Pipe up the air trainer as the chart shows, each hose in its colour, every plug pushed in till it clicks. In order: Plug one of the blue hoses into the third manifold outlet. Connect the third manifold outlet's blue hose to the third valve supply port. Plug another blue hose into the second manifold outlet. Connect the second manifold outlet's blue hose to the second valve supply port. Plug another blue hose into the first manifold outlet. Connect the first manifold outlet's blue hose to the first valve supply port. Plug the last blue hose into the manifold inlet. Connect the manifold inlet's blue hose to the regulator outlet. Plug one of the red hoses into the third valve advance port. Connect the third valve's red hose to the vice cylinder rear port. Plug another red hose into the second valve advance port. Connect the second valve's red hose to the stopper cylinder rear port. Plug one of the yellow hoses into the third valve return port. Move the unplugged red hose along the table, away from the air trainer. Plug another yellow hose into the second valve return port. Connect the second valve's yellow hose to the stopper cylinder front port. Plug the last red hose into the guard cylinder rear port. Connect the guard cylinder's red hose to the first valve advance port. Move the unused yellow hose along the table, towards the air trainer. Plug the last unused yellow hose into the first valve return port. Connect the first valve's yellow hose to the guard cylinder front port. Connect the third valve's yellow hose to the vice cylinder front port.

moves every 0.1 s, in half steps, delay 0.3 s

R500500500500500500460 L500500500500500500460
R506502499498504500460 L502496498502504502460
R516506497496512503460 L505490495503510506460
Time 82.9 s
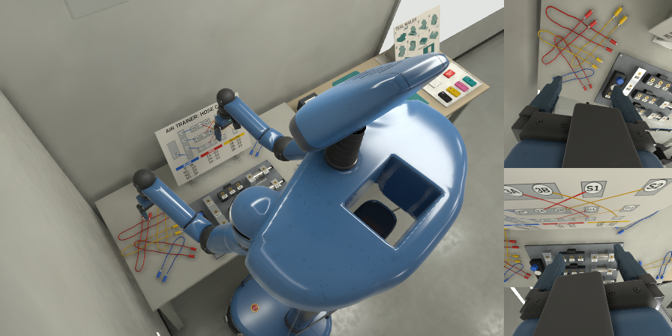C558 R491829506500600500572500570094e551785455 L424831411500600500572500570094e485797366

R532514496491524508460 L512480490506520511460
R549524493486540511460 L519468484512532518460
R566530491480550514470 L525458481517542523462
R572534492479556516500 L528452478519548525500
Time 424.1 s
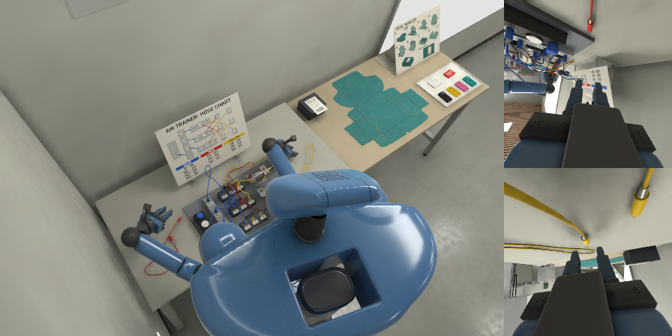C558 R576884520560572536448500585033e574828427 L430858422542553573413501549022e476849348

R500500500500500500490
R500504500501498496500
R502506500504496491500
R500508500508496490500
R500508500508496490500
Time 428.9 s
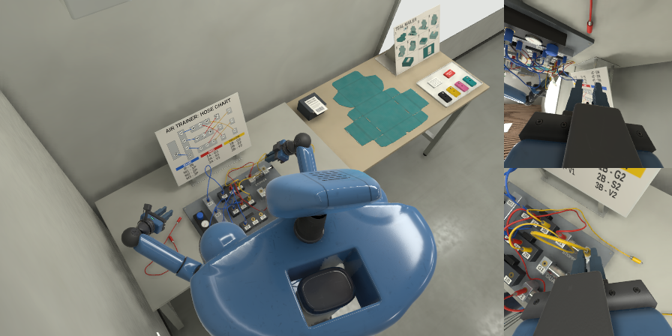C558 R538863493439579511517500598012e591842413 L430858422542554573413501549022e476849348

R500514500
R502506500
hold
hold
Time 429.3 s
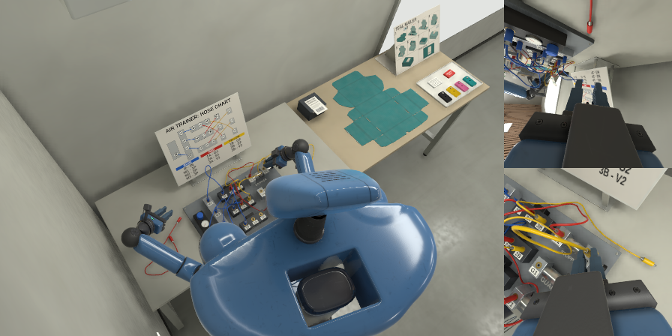C558 R537872492439578510517501599012e591843410 L430858422542554573413501549022e476849348

hold
R500502500
R500506498
R500508498
R500508498
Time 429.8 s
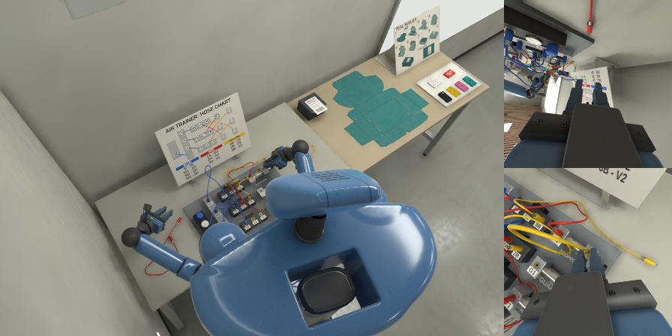C558 R538873492439578510517501599012e591843410 L430858422542554573413501549022e476849348

R500510498
R500512498
R500514500
R502514500
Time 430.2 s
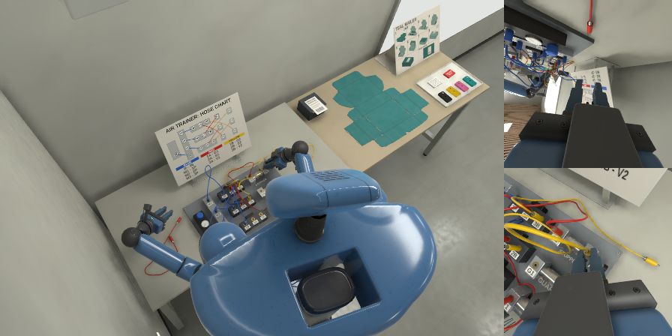C558 R538875492439578510517501599012e591843409 L430858422542554573413501549022e476849348

hold
hold
hold
R502500498
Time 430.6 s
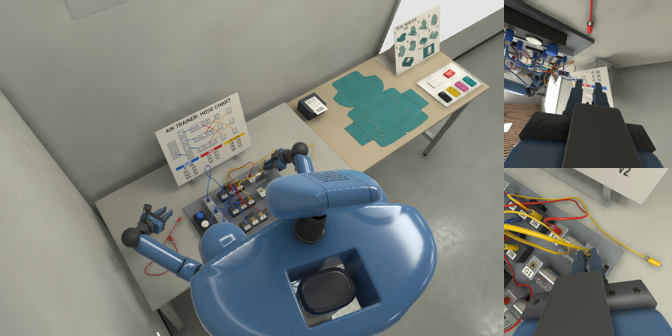C558 R537877492438578510517500599012e591844409 L430858422542554573413501549022e476849348

R500492500
R498490500499500496500
R494492503499500494500
R494500501
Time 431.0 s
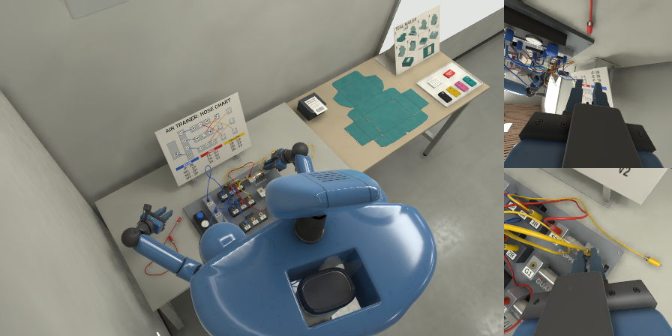C558 R537876492438578511517500599012e591844409 L430858422542554573413501549022e476849348

R498508500
R502514500
R502516500
hold
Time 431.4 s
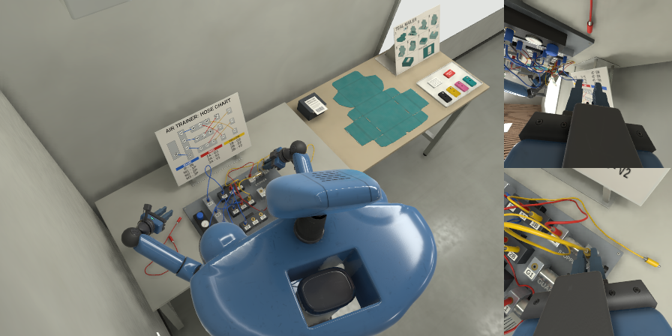C558 R537876492441580510517501599012e590843410 L430858422542554573413501549022e476849348

hold
hold
R502506500
R502498500
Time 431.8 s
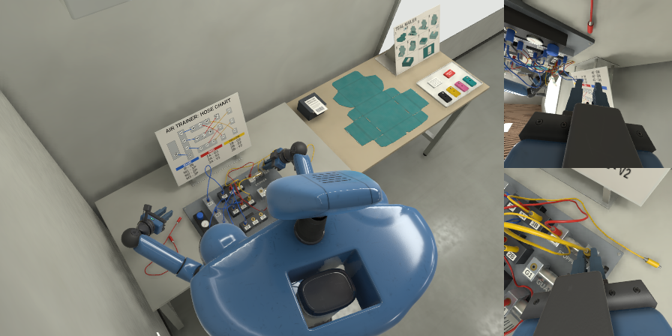C558 R537876492439579511517500599012e590843410 L430858421542553573413501549022e476849348

R500492500500500502500
R500490502502500508500
R502500500502500508500
R502508498
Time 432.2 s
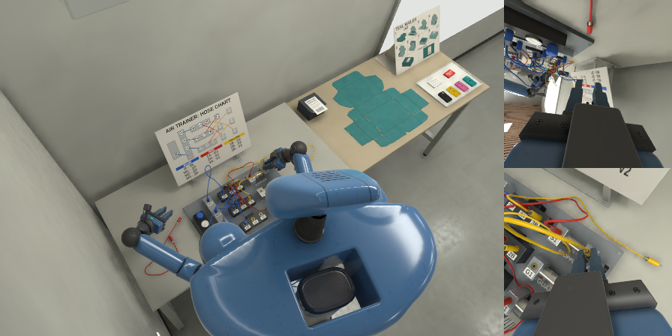C558 R537876492440580510517501599012e590843410 L430858422542554573413501549022e476849348

R502512498
R500514500
R500512500
hold
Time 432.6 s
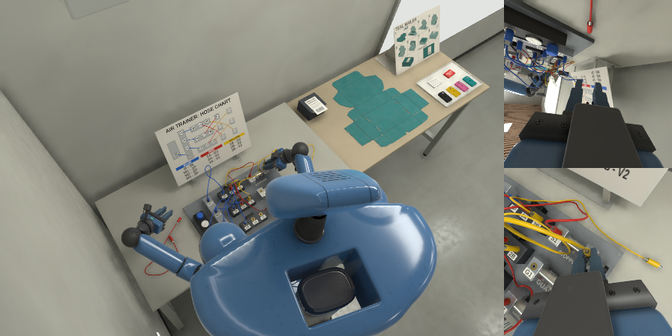C558 R537876492437577511517500599012e591844409 L430858422542554573413501549022e476849348

hold
R500516500
R502524498
R502528498
R502530498
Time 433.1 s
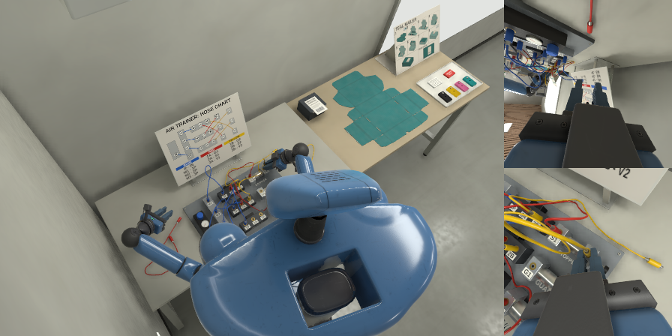C558 R537877492436576511517500599012e591844409 L430858422542554573413501549022e476849348

R500518500
R500504500
R500502500
hold
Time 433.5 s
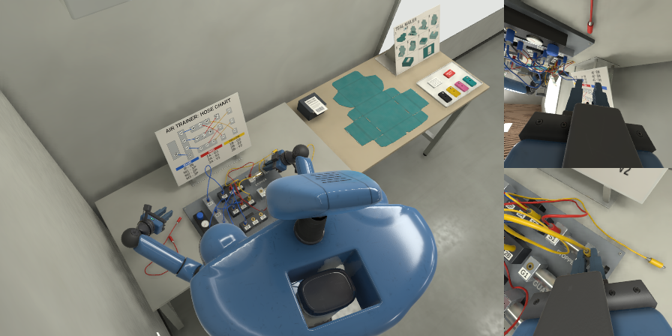C558 R537878492436576512517499599012e592844408 L430858422542554573413501549022e476849348

R500502500
hold
R500502500500500498510
hold
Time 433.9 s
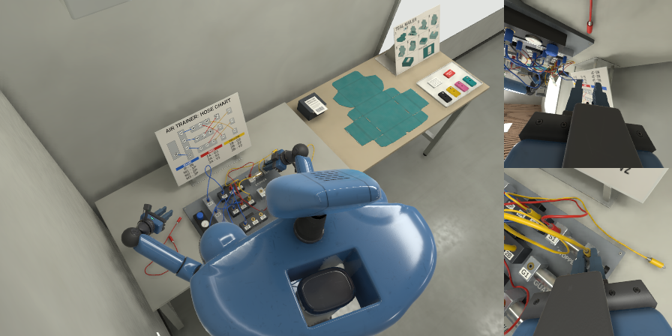C558 R537878492437577511517500599012e591844408 L430858422542554573413501549022e476849348

hold
hold
hold
hold
R500498500 L502502500498500500511
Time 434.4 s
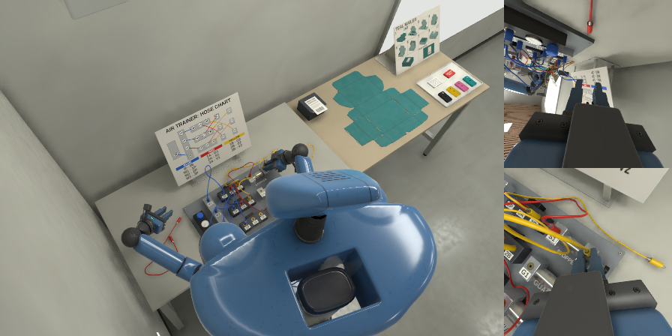C558 R537878492437577511517500599012e591844408 L430858422542554573413501549022e476849348

R506490499 L507514503494500503500
R516480497500500498500 L514530508487500509500
R529466494497500486500 L523552516478500512500
R540452494495500473500 L528568519474500515500
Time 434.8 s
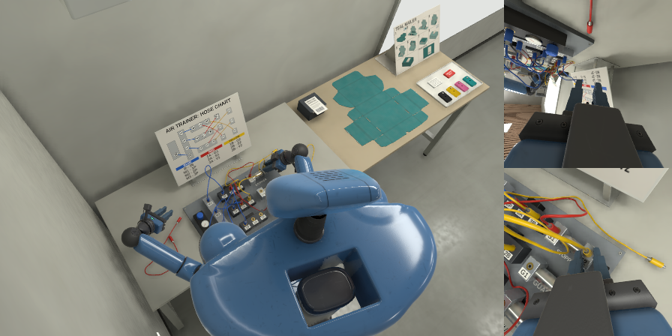C558 R537879492437577511517500599022e591844408 L430859422542554573413501549022e476849348

R544436496497500462500 L521570512480500512500
R542426496500500457500 L511564506489500506500
R528422499513500473500 L504556501494500503500
R515420501529498494500 L502550498
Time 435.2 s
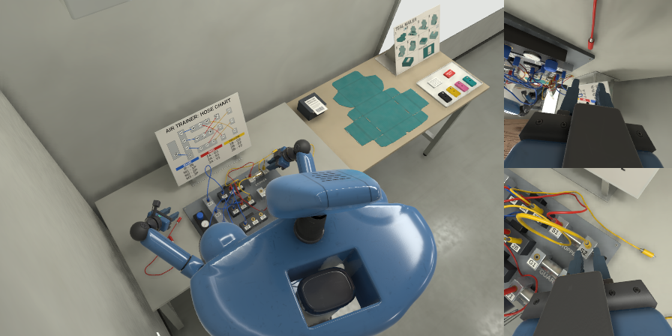C558 R543871491446583509517500599022e591843410 L435869425537567564413501549033e480850348

R512416500541496511500 L502534498500500500500
R517416495545494520500 L500518500
R535426479540494517500
R554444461534496508500 L500500500
